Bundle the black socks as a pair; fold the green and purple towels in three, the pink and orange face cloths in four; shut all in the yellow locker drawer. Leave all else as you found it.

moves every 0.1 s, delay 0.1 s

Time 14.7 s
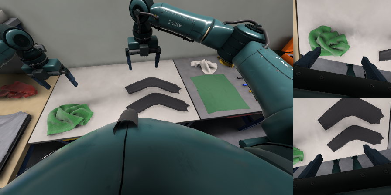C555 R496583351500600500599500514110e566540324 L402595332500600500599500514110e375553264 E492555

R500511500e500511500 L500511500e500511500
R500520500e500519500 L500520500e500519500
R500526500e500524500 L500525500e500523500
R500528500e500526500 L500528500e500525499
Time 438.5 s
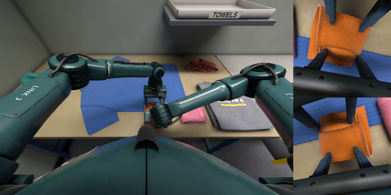C550 R512625317500591541600500499059e582552310 L511624337500599483400500500074e446547314 E500550

R500502500 L500501508
L500502507
L500502507
L500501507e504498500
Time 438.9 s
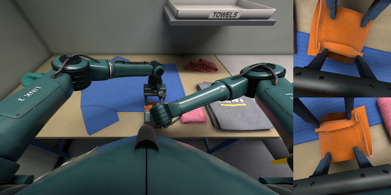C550 R512625317500591541600500499059e582552310 L511624340500599483400500500074e448548314 E500550

L501501507
L501501507
L500501507
L499501507
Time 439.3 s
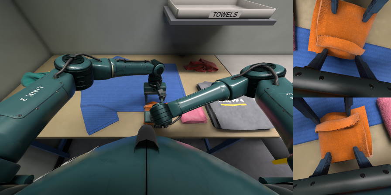C550 R512624317500591541600500499059e582552310 L511624343500599483400500500074e450548314 E500550

L500501507
hold
hold
hold
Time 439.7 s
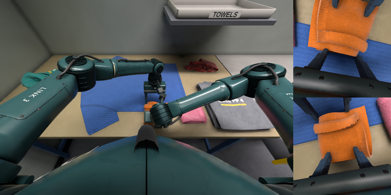C550 R512624317500591541600500499059e582552310 L511624346500599483400500500074e451549314 E500550

L500489500498500500497
L500478499496500500504
L500476499496500500500
L500483496496501501500
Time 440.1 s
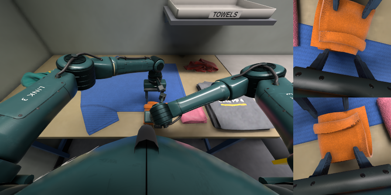C550 R512624317500591541600500499059e582552310 L511620345500598481400500500068e451547314 E500550

L500489490495501501500
L500493484495500500496e495494501
L499495478495500500500
L500497474495500500500
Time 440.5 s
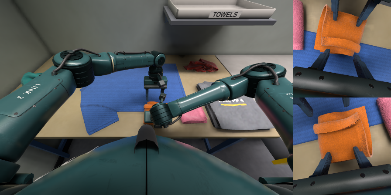C550 R512625317500591541600500499059e582552310 L511615341500597474400500500064e450545314 E500550

L501500475495500500500
L500502478496500500500
L500505482497500500500
L500508485498500500500
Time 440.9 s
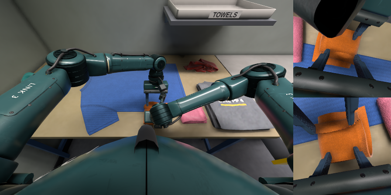C550 R512625317500591541600500499059e582552310 L511614331499595468400500501064e446545315 E500550

L500509489498500500500
L500509494
L500509498499500500500
L500509499
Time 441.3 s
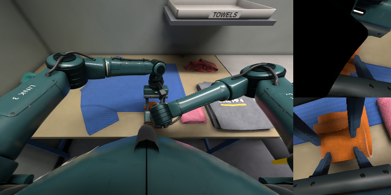C550 R512625317500591541600500499059e582552310 L511618327500594466400500500064e445547315 E500550

L500508500
L500509500
L500509500e503503500
L500509499e502501500
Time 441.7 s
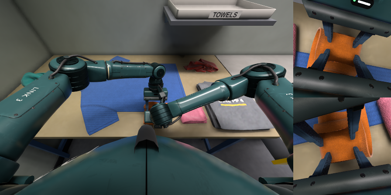C550 R512625317500591541600500499059e582552310 L511621326500594466400500500064e446549314 E500550

L500505500
hold
hold
hold
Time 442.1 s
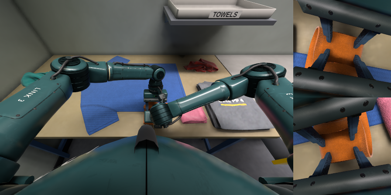C550 R512624317500591541600500499059e582552310 L511623326500594466400500500064e446549314 E500550

L500500503
L500501506501500500503
L500501507502500500503
L500501507
L500500508502500500500
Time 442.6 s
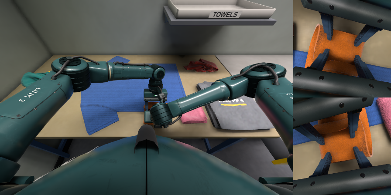C550 R512624317500591541600500499059e582552310 L511623328500594467400500500067e447549314 E500550

L500500508
L500500507502499500500
L500501507502499500503
L500501507
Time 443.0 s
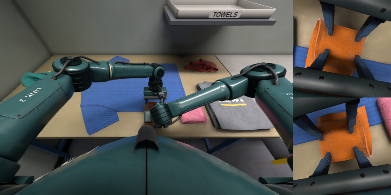C550 R512624317500591541600500499059e582552310 L511623331500595469400500500067e447549314 E500550

L500501508501500500503
L500501507502500500500
L500501507503500500504
L500501508503500500500
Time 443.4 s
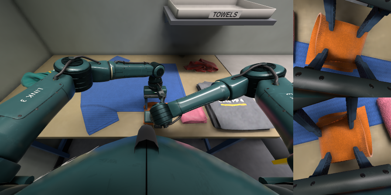C550 R512624317500591541600500499059e582552310 L511624334500596471400500500073e448549314 E500550

L500501509502500500504
L500501508502500500500
L500501507503500500503
L500500507503500500500
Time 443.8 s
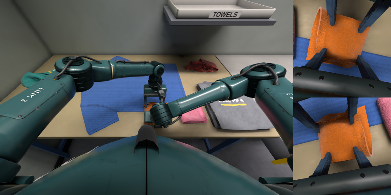C550 R512624317500591541600500499059e582552310 L511624337500597474400500500081e449549314 E500550

L500500508503500500504
L500501508
L500501507502500500500
hold
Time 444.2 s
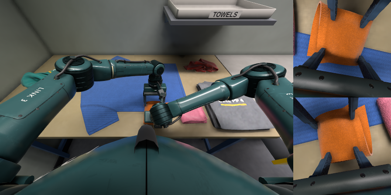C550 R512624317500591541600500499059e582552310 L511624340500598478400500500088e450549314 E500550

L500500502
hold
hold
L500501502502500500500
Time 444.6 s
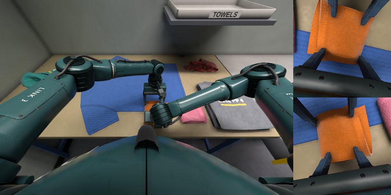C550 R512624317500591541600500499059e582552310 L511624341500598479400500500088e450549314 E500550

L500502504503500500503
L499502506503500500500
L499501507502501500504
R500502500 L500501508503501500500
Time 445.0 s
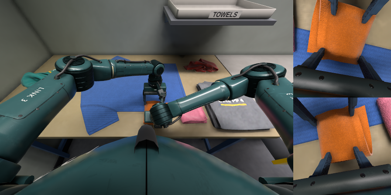C550 R512624317500591541600500499059e582552310 L511624342500598482400500500091e450549314 E500550

L500501508503500500500
L500502508503500500500e502496500
L500502509503500500497
L500501509503500500509
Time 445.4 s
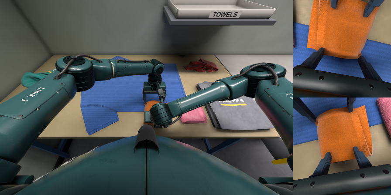C550 R512624317500591541600500499059e582552310 L511625345500599486400500501093e450548314 E500550

L499501509503500500490
L499499509
L500497508
L501489507501500500505
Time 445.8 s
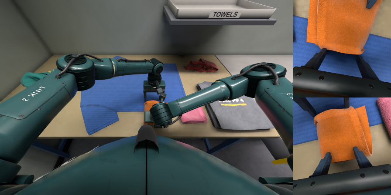C550 R512624317500591541600500499059e582552310 L510625349500599489400500501079e451548314 E500550

L500482507
L499474507500500500497
L500473506
L500482504
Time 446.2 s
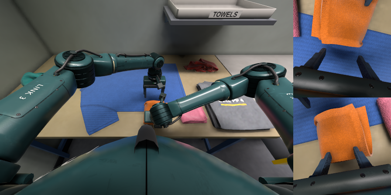C550 R512624317500591541600500499059e582552310 L510618352500599490400500501080e452545314 E500550

hold
L500499500
L500500500
hold
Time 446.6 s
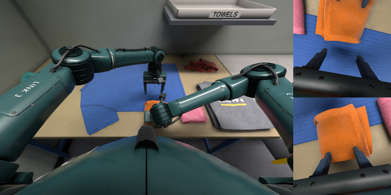C550 R512624317500591541600500499059e582552310 L510613353500599490400500501080e452543315 E500550

hold
R500493499499500500497
R500486499498500500500
R501483499498500500500
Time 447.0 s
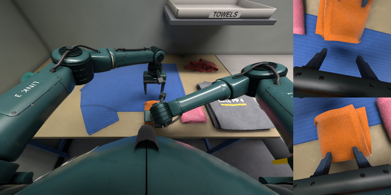C550 R512623317500592540600500499056e582551310 L510613353500599490400500501080e452543314 E500550

R502484500498500500497
R502486500498500500500
R504487500497500499500
R510489502496500498500
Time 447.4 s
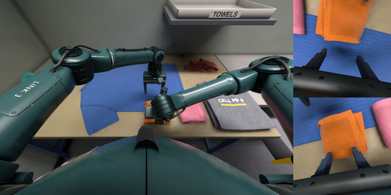C550 R513616317500593537600500499053e584547310 L510613353500599490400500501080e451543314 E500550

R517490505495501497495
R523491508494501496500
R528492509494501496500
R530494511494501496500
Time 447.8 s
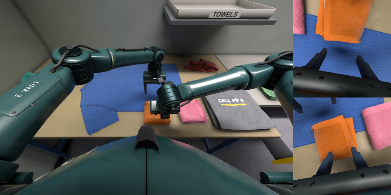C550 R521612319505595530600495499048e590543308 L510613353500599490400500501080e451543314 E500550

R530495511494501496495
R528497512494501496500
R526500512494501496500
R525503512493501495500
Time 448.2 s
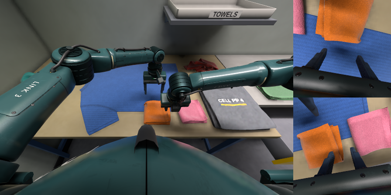C550 R532610324510597522599490498043e599539304 L510613353500599490400500501080e451543314 E500550

R524504513493501495497
R523506514494501495500
R520507514495501496500
R513506509496501497500
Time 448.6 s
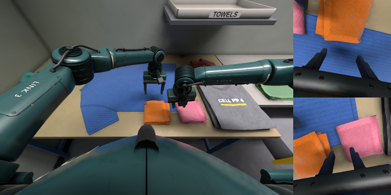C550 R542612329517598512599483498040e602539301 L510613353500599490400500501080e451543314 E500550

hold
hold
hold
R501500500498499500500 L494499488501499498491
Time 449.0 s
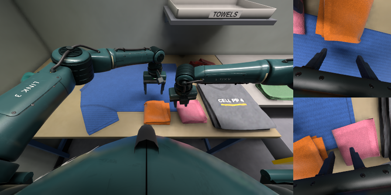C550 R544613331519598510598481498040e602539301 L510613353500599490400500501080e452543314 E500550

R502501500495498500500 L487498475502499495481
R502501500493498500500 L483498469502499494500
R502502500493498500500 L486499471502500494484
R502503500494498500500 L489500474502500494500e468495497
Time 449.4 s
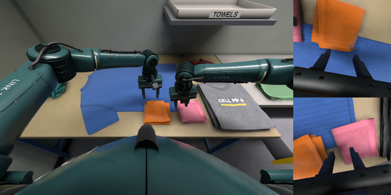C550 R545614331519598503598481501040e602539301 L506613343507599492400507500056e439541315 E500550

R502503500494498499500 L490500477501499494492
R501503499494498499500 L491500479501499495500
R501504500495498500500 L494501481501500496500
R502505500496498500500 L496506482501500497500
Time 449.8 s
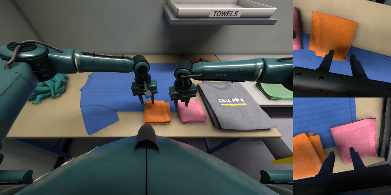C550 R546614331520598495598481506040e601540302 L502612334515599495401515499044e426539313 E500550

R502506500496499500500 L496510484501500497496
R501508500497499500500 L496513488
R501509500497499500500 L498513492501500498500
R501509500 L500513496
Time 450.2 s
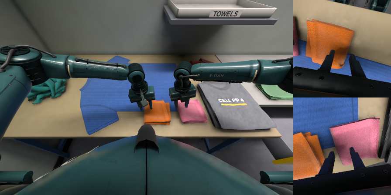C550 R546617331520598491598481509040e600541303 L500616328518598496402518499040e421541312 E500550

R500509500 L500512498
R500509500 L500511500
R500510500 L500511500
R500510500e498501501 L500511500
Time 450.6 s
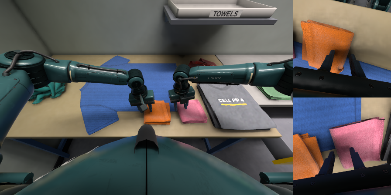C550 R547621331520597490598481509040e599543303 L500621327519598497402519499040e420544311 E500550

R500510500 L500510501
R500506500
R500503500 L500502500
hold
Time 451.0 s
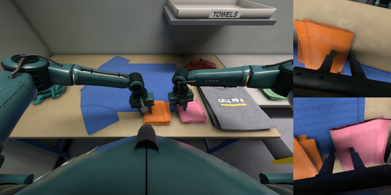C550 R546625331520597490598481509040e598545304 L500625327519598497402519500040e421546311 E500550

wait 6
R500501500
R501503500 L501502500
R501504499 L501503500
R501504499 L501504500
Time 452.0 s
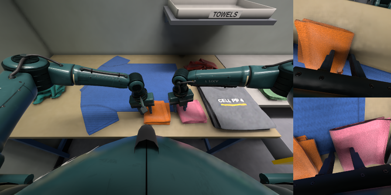C550 R547625331520598490598481509040e598545304 L500625327519598497402519499040e421546311 E500550

R501504499 L501504500
R501504500 L501504500
hold
R501503499 L500503500
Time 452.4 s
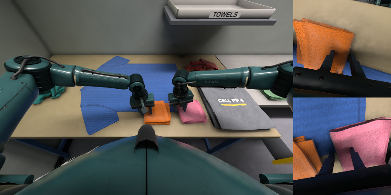C550 R547626331520597490598481509040e598545304 L501626327519598497402519499040e421547311 E500550

R501503499
hold
R501504499 L500502500
L500503500
hold
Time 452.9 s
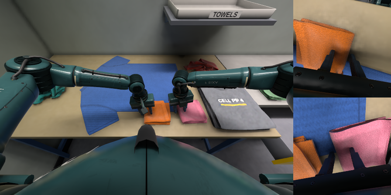C550 R547627331520597490598481509040e598546304 L501627327520598497402520500040e421547311 E500550

hold
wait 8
R501503500499500500483 L500503500499500501484
hold
hold
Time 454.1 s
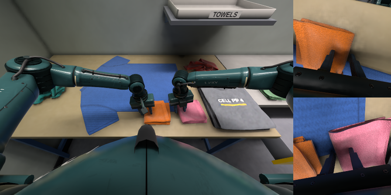C550 R547627331521597490598480509031e598546304 L501627328520598497402520499036e421548311 E500550

L499503500
R498504499500500501490 L498504500500500501490
R498504499500500501490 L498504500500500501490
R499504499499500501491 L498505500500500501491
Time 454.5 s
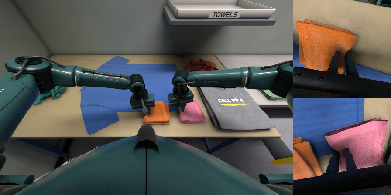C550 R547626331521597490598480509017e598545304 L501626328520598497402520500017e422548312 E500550

R499504499499500501492 L498505500500500501492
R499504499499500501492 L498504500499500501492
R499505499499500501494 L498504500499500501494
R500505499499500501494 L498504500500500501494
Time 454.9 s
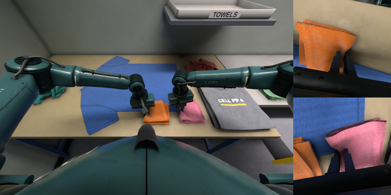C550 R547626331521597490598480509011e598545304 L501626328520598497402520500012e421548312 E500550

R500504498499500500495 L498504500500499501495
R499504498499500500495 L499505500499499501495
R499505499499500501495 L499505500499500501495
R500505499 L499504500500500501495
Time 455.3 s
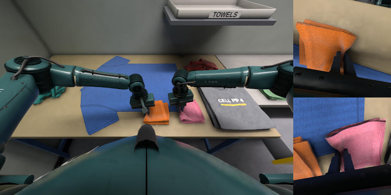C550 R547626331521597490598480509010e598545304 L501626328520598497402520499009e421548311 E500550

hold
L499505500
R500504499499499500500
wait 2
R501499498 L500498500
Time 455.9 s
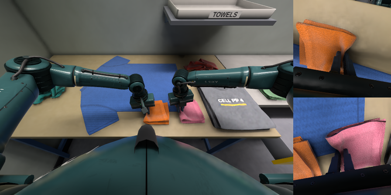C550 R547626331520597490598480509010e598545304 L501626328520598497402520499009e421548312 E500550

R502492498499501500500 L502492500
R503488498 L503488500499501501500
R504485499 L504485500
R504484499500500499500 L504484500
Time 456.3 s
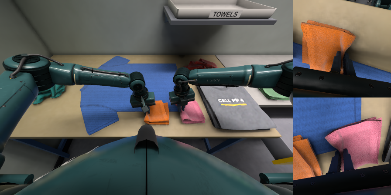C550 R548623330520597489598481508009e599544303 L502623327519598497402519499008e422546311 E500550

R504484499500501499500 L504484500500500499500
R504485499 L504485500
R504485499500501499500 L504485500500500499500
R504485499 L505485500
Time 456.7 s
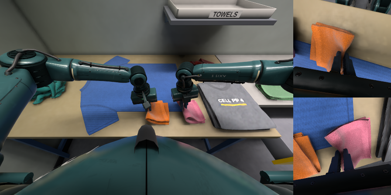C550 R550617330521597489598480507009e601541302 L503617327520598496402520500008e422543312 E500550

R505485499499501498500 L506485500500500499500
R506485499 L506485500
R506485499500501499500 L506485500500500498500
R506485498500501499500 L505485500e501491501
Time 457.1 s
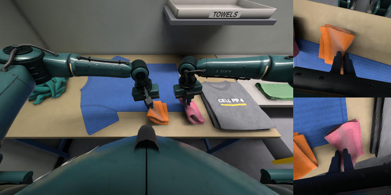C550 R552610330523597488597478507009e603538301 L506610327520598496402520500008e423540312 E500550

R505485498500501499500 L505485500
R505485499500501498500 L505485500500500499500
R505486499 L505485500
R504485499500501499500 L504485500
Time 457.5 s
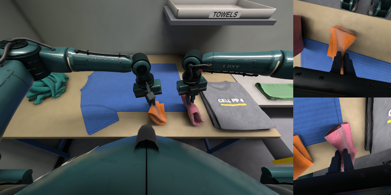C550 R554604329523596488597477505009e605535299 L508604327522597496402522499008e423537312 E500550

R503484499 L504485500500500499500
R503485499 L503485500
R503485499500501499500 L503484500
R503485498 L503484500
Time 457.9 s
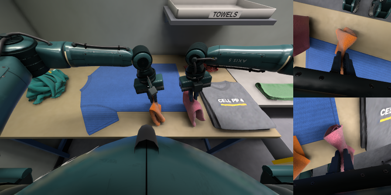C550 R555598329524596488597476505009e606532298 L509598327523597496403523499008e424535312 E500550

R503484498 L503485500
R503484499500501500500 L502485500
R502484499 L502484500e501488499
R502484499 L502484500
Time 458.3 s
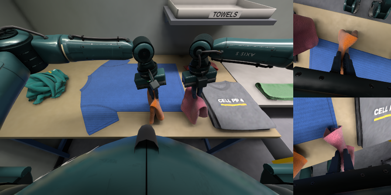C550 R556591328524596488597476504009e608529296 L510591327523597496403523499008e425532312 E500550

R502485499e500490498 L502485500
R502491499 L501491500
hold
hold
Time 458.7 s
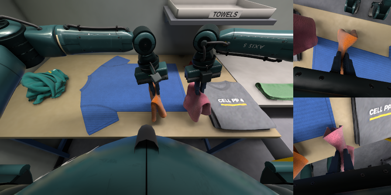C550 R557585328524596488597476503009e608526295 L511586327523597496403523499008e425528312 E500550

R500500500
hold
hold
hold
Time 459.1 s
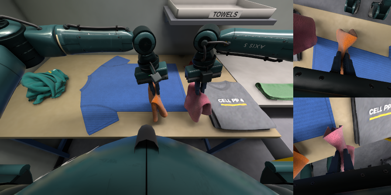C550 R557585328524596488597476503009e608526295 L511586327523597496403523499008e425528312 E500550

hold
hold
hold
hold
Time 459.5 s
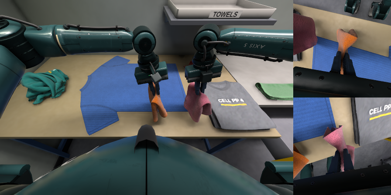C550 R557585328524596488597476503009e608526295 L511586327523597496403523499008e425528312 E500550

hold
hold
hold
hold
